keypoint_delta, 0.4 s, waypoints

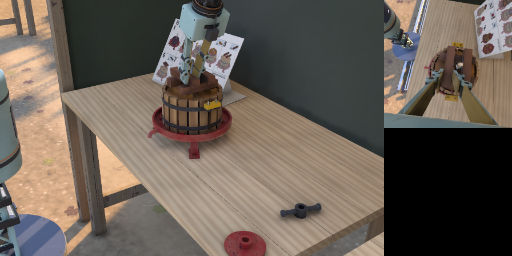R -3 517 1337, -19 94 28, 83 0 55, 31. Camera 1531, 0 47 88, 100 0 0

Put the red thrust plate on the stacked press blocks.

R500501500492500495507500505
